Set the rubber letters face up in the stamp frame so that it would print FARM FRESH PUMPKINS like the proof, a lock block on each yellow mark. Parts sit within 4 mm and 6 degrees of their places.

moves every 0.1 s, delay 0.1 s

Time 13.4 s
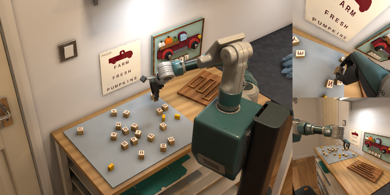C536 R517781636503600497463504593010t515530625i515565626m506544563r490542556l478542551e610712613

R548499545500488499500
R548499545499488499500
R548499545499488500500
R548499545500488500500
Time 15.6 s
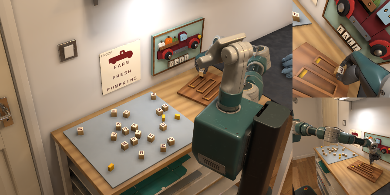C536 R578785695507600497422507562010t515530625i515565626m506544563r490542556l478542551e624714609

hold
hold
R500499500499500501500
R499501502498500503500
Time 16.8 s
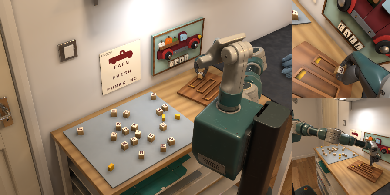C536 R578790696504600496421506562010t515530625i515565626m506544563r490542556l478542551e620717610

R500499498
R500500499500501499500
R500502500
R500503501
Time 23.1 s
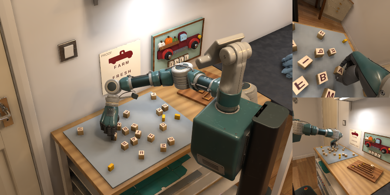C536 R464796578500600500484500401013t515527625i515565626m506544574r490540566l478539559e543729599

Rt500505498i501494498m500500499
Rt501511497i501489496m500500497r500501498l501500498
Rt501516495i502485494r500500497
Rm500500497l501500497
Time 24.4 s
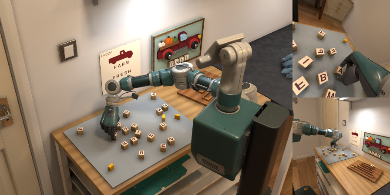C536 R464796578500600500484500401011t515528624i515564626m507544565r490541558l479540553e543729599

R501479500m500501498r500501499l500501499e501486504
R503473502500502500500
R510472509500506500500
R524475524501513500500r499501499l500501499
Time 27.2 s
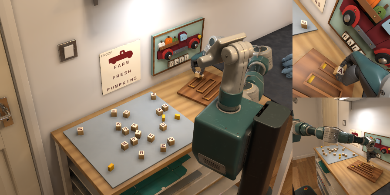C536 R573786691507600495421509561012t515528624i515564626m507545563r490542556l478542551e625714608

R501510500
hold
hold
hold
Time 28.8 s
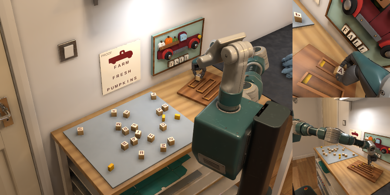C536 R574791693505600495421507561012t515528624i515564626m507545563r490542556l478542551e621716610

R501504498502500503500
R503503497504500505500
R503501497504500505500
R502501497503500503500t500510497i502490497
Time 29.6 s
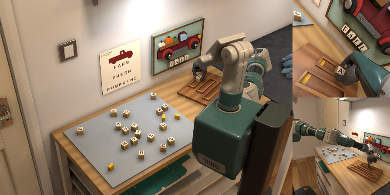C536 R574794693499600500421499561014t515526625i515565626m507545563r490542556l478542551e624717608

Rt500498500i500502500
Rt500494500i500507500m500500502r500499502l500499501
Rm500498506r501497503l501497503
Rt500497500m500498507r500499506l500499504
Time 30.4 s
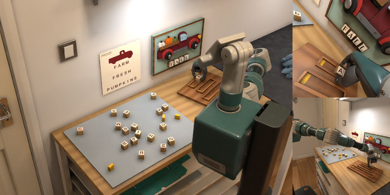C536 R575794693499600500421499561022t515521625i515572626m507544573r490540562l479539557e625717608

R498480493500501501500r500500502l500500501
R491476479500504501500r500500502l500500501
R482478464500507500500r500500502
R475485450500509499500r500500502
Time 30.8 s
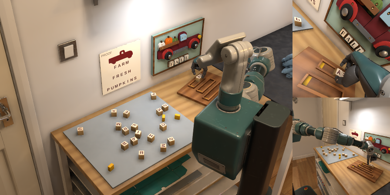C536 R572786688498600500423498564022t515521625i515573625m506543574r490540564l478539559e633712604

R470493442500510499500
R467498438500511500500
R466500437500512500500
R466500436500512500500
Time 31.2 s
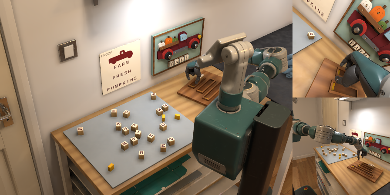C536 R559783664499600501434499575022t515521625i515573625m506543574r490540566l479539559e641710599

R465499436500512501500
R465499437500512501500
R466499437499512500500
R466500436499512500500e469507519
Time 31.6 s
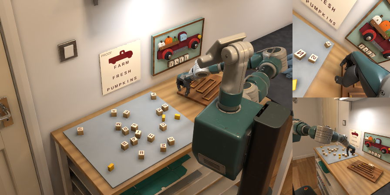C536 R544783637499600501448499585022t515521625i515573625m506543574r490540566l479539559e635712603

R466500436500512500500e458506522
R466499437500512500500
R467500437499512500500
R467500436499512499500
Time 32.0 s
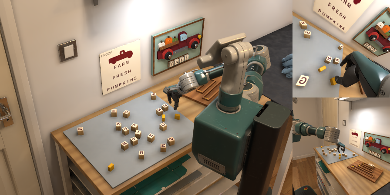C536 R530783611499600501463499593022t515521625i515573625m506543574r490540566l479539559e613716612

R467500436500511499500
R467500436500511500500e414519499
R466500436500512500500e409509491
R466499436499512500500e406496480
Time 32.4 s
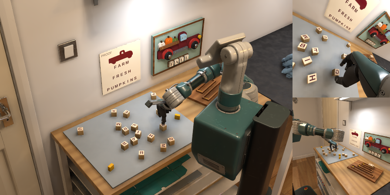C536 R515783584499600500479500598022t515521625i515573625m506543574r490540566l479539559e576723613

R467499436499511500500e409485470
R470499440500510500500e419479464
R473500447500510500500e432479460
R478503457499508500500e450483464
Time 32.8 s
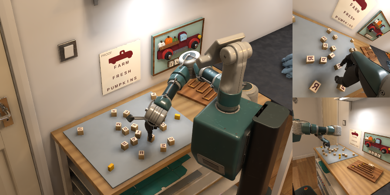C536 R501783559500600501496499600022t515521625i515573625m506543574r490540566l479539559e540716599

R483507467499506500500e465492470
R491510481
R496510492500501500500
R500506498
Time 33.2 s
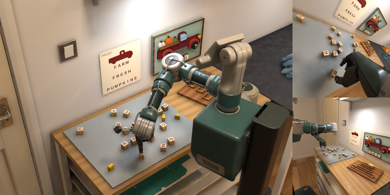C536 R495787548500600500503500600022t515521625i515573625m506543574r490540566l479539559e530715591

hold
hold
hold
hold
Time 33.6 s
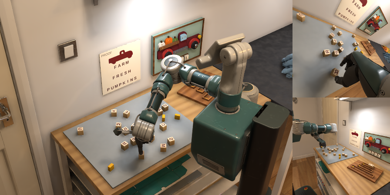C536 R495788548500600500503500600022t515521625i515573625m506543574r490540566l479539559e530716591

hold
R500500499
R500501499
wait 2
R500500499
R501505499
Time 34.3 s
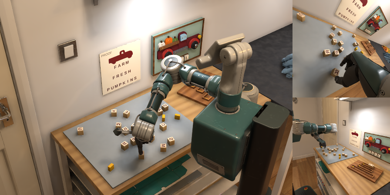C536 R495788548500600500503500600022t515521625i515573625m506543574r490540566l479539559e530716591

R502511499500501500500
R501515499
R500515499t500504500i500498500
R501513499t500506500i500496500
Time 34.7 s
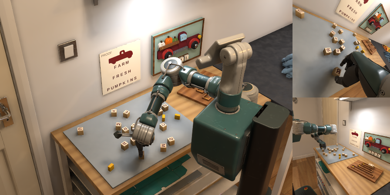C536 R495794548500600500504500600022t515521625i515572625m506543574r490540566l479539559e530719590

R501509499t500506500
R500504499t500505500i500496500
R500501499t500505500i500496500
Rt500505500i500496500
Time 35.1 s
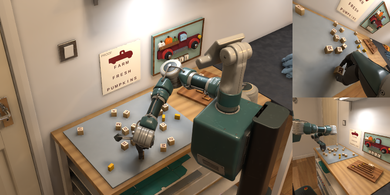C536 R496796548500600500504500600013t515528625i515568625m506543574r490540566l479539559e530721590

Rt500505500i500496500
Rt500503499i500497499
Rt500508497i501491498m500500498r500501498l500501498
R500499499t501514495i502486496m500500497r500500497l501500497
R500491499r500500497l501501497
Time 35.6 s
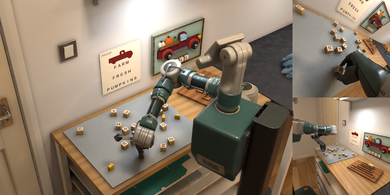C536 R496796548500600500504500600010t515530624i516567625m506543572r490541564l479539558e531721590

R500482499t501514496i501486496m500500497r500500497l501501497
R501475502500499500500m500500497r500500497e503483505
R502472508500498500500m500500497r500500497l500500498e507474510
R507474531500495500500m500500497r500500497l500500498
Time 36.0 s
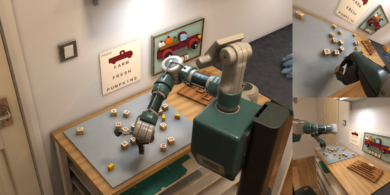C536 R496787550500600500503500600009t515531624i515567625m506543569r490540561l479540555e532714592

R513480555499492500500e546460537
R518487570499490500500m500500497r500501497l500501498e562465541
R520493572499489499500
R522498571499488499500m500500497l500501498
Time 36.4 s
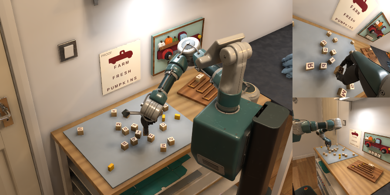C536 R503781577501600498489502599009t515531624i515567625m506543565r490541558l479541552e557701608

R522499570500488500500
R524500567500488500500m500501498r499501499
R526500565500489499500e575500508
R527500564500489499500e569502501
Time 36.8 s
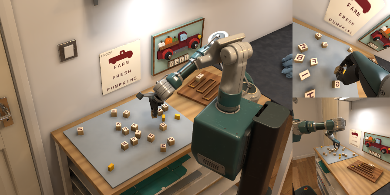C536 R513781606501600497472503596010t515531624i515567625m506544563r490542556l478542551e590700615

R528499562500488499500m500501500r500502499e567508496
R530499560499488499500e560512492
R531499558499488500500e552513489
R533500556500488500500e543513488
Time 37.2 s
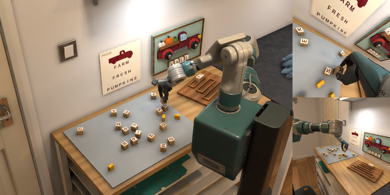C536 R526781632503600495456505589010t515531624i515567625m506545563r490543556l478542551e615704612

R534500555500488499500
R535499553500488499500
R536499551500488499500
R538499548500488499500
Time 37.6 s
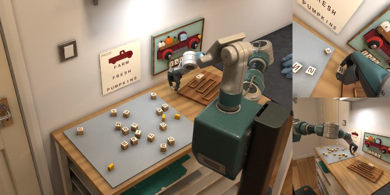C536 R541781656505600495441507580010t515531624i515567625m506545563r490543556l478542551e628708607

R540499546500488499500
R541499544500488499500
R541499542500488500500
R539501538500489500500
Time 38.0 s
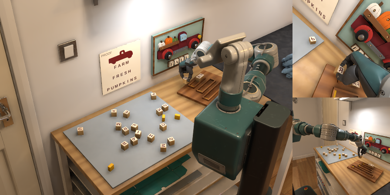C536 R559781675506600495428508569010t515531624i515567625m506545563r490543556l478542551e631709605

R535503532501490499500
R525511521501493499500
R515517511501496499500
R507517504500498499500e489502506
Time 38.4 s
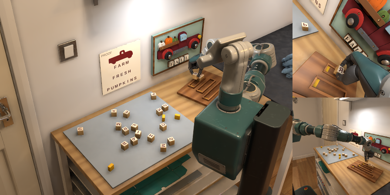C536 R570786686507600496422508562010t515531624i515567625m506545563r490543556l478542551e628710607

R502512500500499500500e491500505
R500506498
hold
R500499497
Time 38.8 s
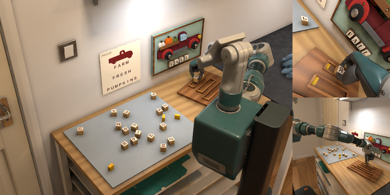C536 R571790687507600496421508561010t515531624i515567625m506545563r490543556l478542551e626710608

hold
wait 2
R500498497t500513496i503486496
R499497497
hold
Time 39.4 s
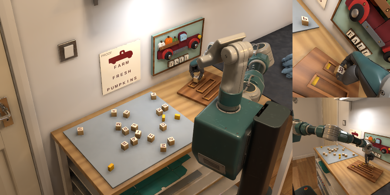C536 R571790686507600496421508561010t514531624i516566625m506545563r490543556l478542551e626710608

hold
hold
R501500498500501500500
R502502500501503502500
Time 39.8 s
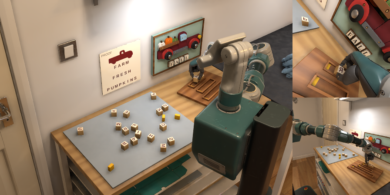C536 R570790687507600496421508561010t514531624i516566625m506545563r490543556l478542551e626710608

R502503501501505503500
R501503501501505502500
R500503500t502513497i501486496
R499504499501501501500
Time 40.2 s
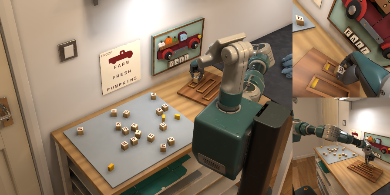C536 R571791688504600497425505566010t514531624i516566625m506545563r490543556l478542551e626711608

R501503498503500504500
R503502497505500505500
R503502497504500505500t503514495
R501501497502500503500t501507498i501493498
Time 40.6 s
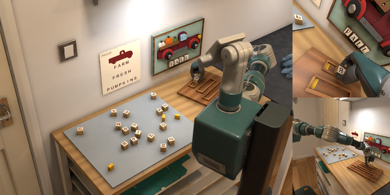C536 R571793688498600502425497566010t515530624i515566625m506545563r490543556l478542551e629712607

R501501498501500501500t499500500i500499500
Rt499499500i500501500
Rt500498500i500501500
Rt500498500i500502500
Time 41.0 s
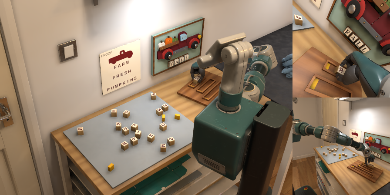C536 R571794688497600503425496566013t514528624i515568625m506545563r490543556l478542551e629712606

Rt500497500i500502500
Rt500492500i500506500m500499504r500498504l500500502
Rt501493500m500499506r500499503l500499503
Ri500502500m500500506r500498507l501498506
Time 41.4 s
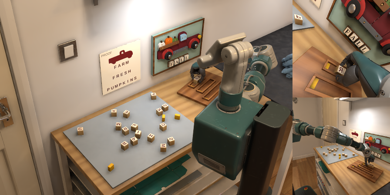C536 R572794688497600502425496566022t514522624i515573625m506544566r490542558l478541553e629712606

Rm500500506r500500504
R500494498m500500505r500500504l500500503
R500486498m500499504r500500502l500500502
R498478492500495500500m500500502r500500502l500500502
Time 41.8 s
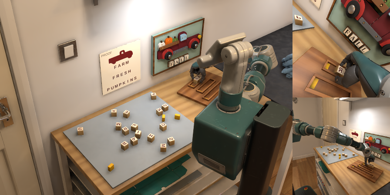C536 R572792688497600503425496566023t515520624i515573625m506544573r490542563l478540557e630712606

R494475482500487500500m500500501l501499502
R489478470500477500500m500500501r500499501
R485487459499467500500r500499501
R482494453499462500500
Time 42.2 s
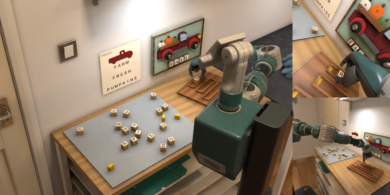C536 R568783677497600502408497539023t515520624i515573625m506543574r490541565l479539559e635711603

R480498451500460500500r500499501
R481500450500459500500
R481500450499459500500
R481500450499459499500
